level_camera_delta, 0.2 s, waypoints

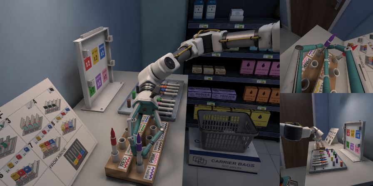R -21 402 414, -18 39 -90, -98 0 20, 9, tips 0 -19 199, 6 3 198, -6 3 198. Base. Camera 487, -1 46 89, 100 3 0

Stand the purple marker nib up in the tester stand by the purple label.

R500513500500500500491t500517494i494488496m503489497
